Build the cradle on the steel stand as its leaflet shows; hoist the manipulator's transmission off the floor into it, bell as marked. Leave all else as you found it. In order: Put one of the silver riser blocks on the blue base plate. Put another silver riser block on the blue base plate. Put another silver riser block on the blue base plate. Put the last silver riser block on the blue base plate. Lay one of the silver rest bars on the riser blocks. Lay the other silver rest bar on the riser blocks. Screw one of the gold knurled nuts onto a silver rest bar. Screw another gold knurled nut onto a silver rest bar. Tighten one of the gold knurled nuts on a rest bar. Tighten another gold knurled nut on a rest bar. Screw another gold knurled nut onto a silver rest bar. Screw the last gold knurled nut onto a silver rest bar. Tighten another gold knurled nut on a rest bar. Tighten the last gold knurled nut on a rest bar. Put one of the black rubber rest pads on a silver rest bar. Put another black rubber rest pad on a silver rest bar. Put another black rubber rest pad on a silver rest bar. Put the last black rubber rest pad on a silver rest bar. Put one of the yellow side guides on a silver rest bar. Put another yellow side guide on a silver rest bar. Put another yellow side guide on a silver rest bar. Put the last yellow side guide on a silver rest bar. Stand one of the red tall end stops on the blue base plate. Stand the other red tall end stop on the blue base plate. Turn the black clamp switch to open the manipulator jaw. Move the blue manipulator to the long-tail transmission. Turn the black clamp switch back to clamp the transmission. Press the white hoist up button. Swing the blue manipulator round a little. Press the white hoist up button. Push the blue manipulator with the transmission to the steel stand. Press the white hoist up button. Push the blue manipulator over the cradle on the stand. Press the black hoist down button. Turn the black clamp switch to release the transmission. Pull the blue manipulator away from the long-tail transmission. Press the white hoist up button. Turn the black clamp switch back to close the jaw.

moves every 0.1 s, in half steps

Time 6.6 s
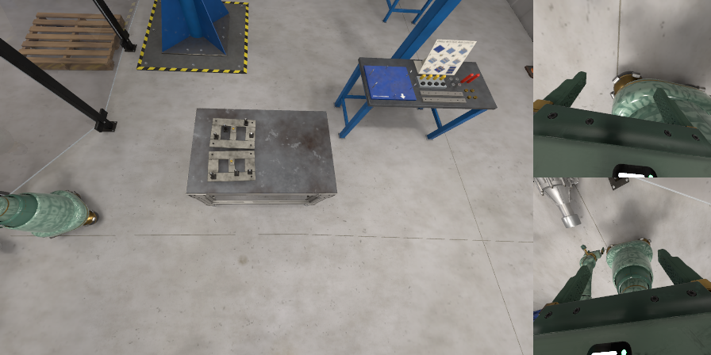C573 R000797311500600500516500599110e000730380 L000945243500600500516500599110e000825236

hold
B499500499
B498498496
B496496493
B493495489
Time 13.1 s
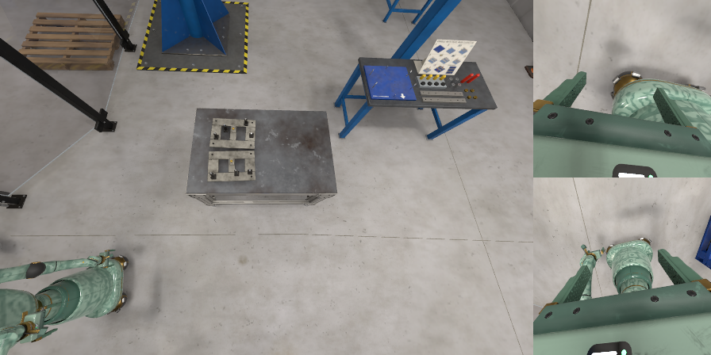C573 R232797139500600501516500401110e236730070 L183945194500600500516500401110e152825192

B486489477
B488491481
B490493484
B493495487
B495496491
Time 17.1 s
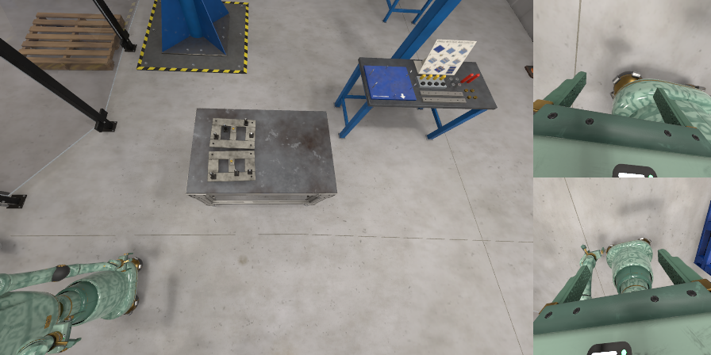C573 R268797130500600500509500400110e265730059 L223946189500600500509500400110e190825188

B521500500
B522500500
B523500500
B523500500
B524500500
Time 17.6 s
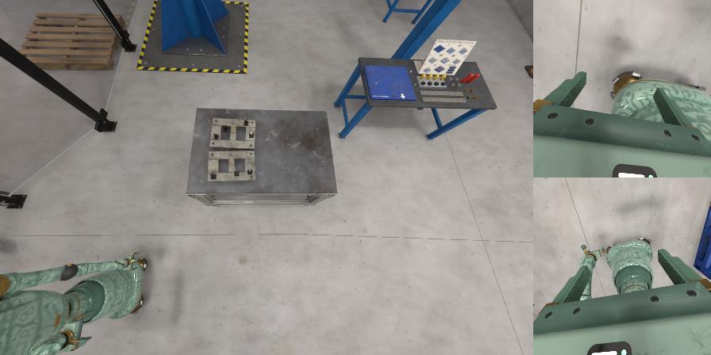C573 R280797131500600500509500400110e277730060 L235946190500600500509500400110e202825189

B524500500
B524500500
B525500500
B525500500
B525500500
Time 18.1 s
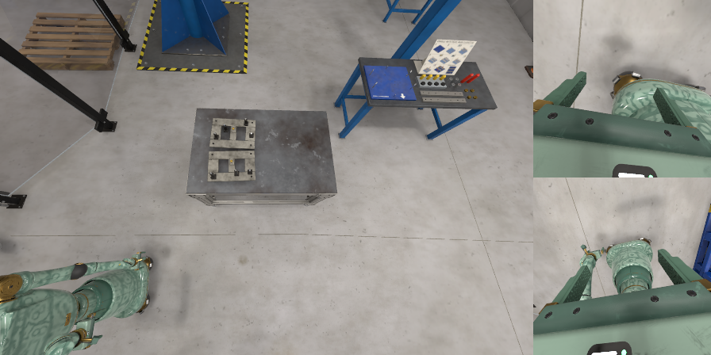C573 R294797133500600500509500400110e291730061 L249946191500600500509500400110e216825190

B526500500
B527500500
B526500500
B527500500
B528499500
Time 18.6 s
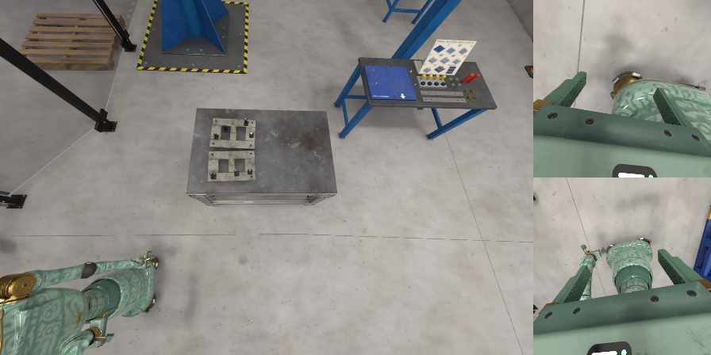C573 R309797134500600500509500400110e306730063 L264945192500600500509500400110e231825192

B528499500
B528500500
B528500500
B529500500
B529500500
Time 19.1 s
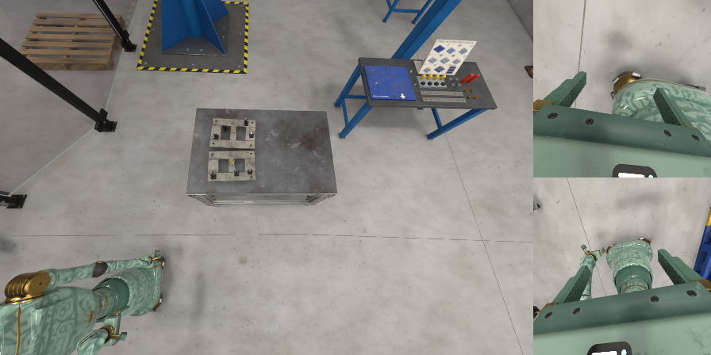C573 R325797135500600500509500400110e322730064 L280945194500600500509500400110e247825193

B530500500
B530500500
B530500500
B530500500
B531500500
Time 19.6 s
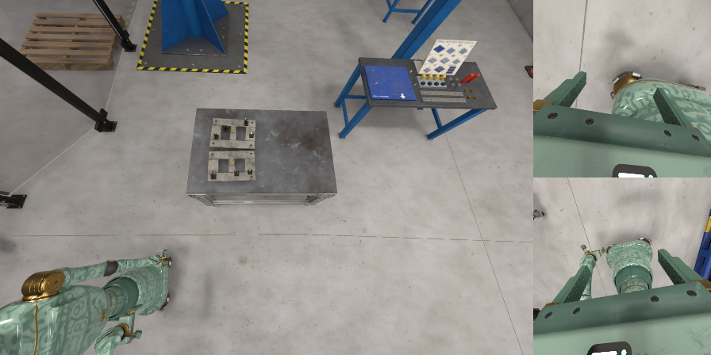C573 R342797137500600500509500400110e338730065 L297945195500600500509500400110e264825194

B531500500
B531500500
B531500500
B531500500
B531500500
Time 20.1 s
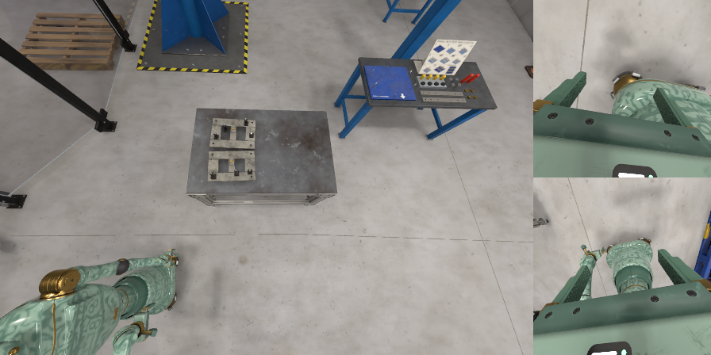C573 R359797139500600500509500400110e355730067 L314945197500600500509500400110e281825196

B532500500
B532500500
B532500500
B531500500
B531500500
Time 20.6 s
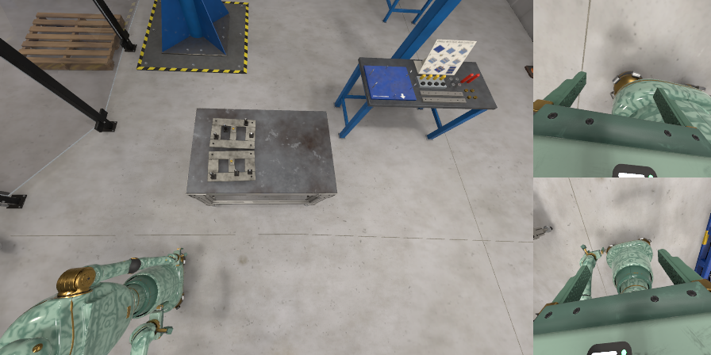C573 R377797140500600500509500400110e373730069 L332945199500600500509500400110e299825198

B532500500
B532500500
B532500500
B532500499
B532500499
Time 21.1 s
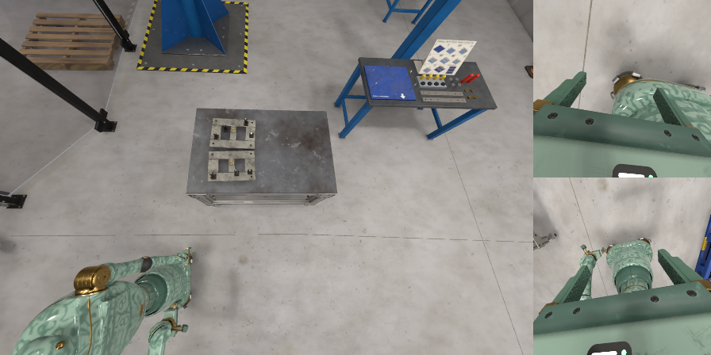C573 R395797142500600500509500400110e391730070 L350945200500600500509500400110e316825199

B532500500
B532500500
B532500500
B532500500
B531500500
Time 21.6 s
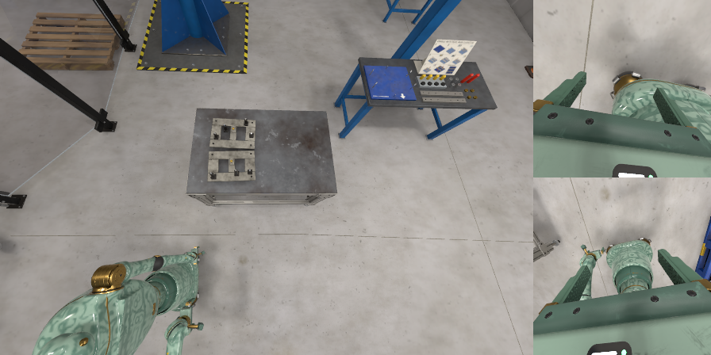C573 R413797144500600500509500400110e409730072 L368946202500600500509500400110e334825201

B532500500
B532500500
B531500500
B532500500
B532500500
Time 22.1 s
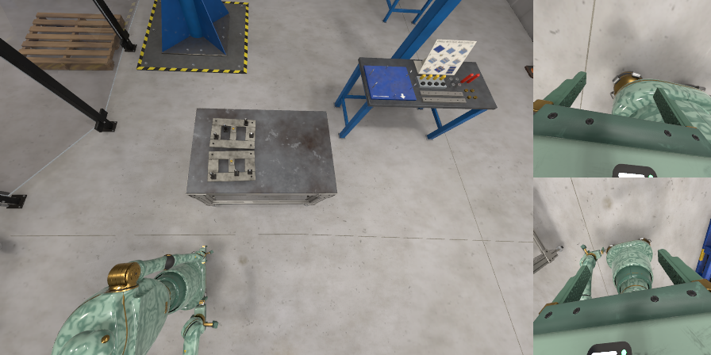C573 R430797145500600500509500400110e427730074 L385945204500600500509500400110e352825203

B531500500
B530500500
B531500500
B531500500
B530500500
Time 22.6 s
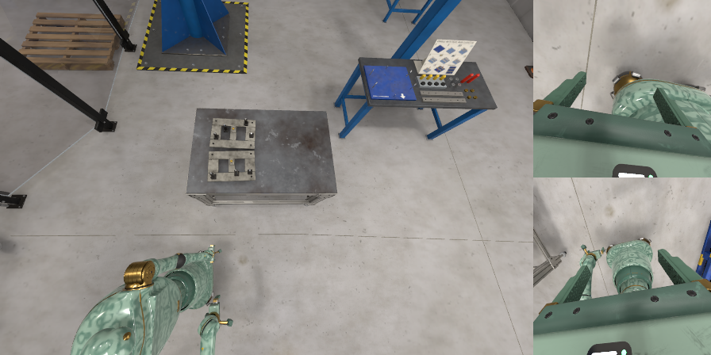C573 R448797147500600500509500400110e444730075 L403946205500600500509500400110e369825204

B529500500
B530500500
B530500500
B529500500
B529500500
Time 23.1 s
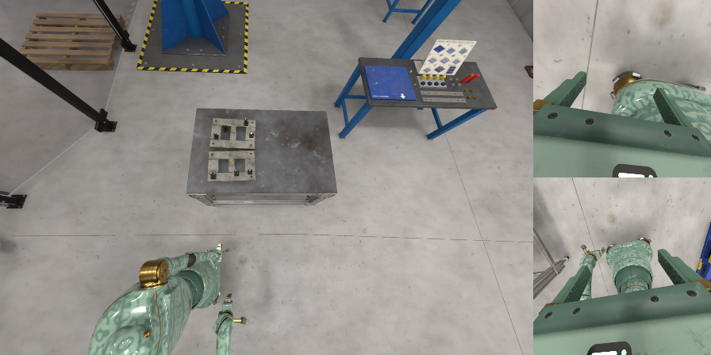C573 R464797148500600500509500400110e460730077 L419945207500600500509500400110e386825206

B529500500
B528500500
B528500500
B527500500
B527500500
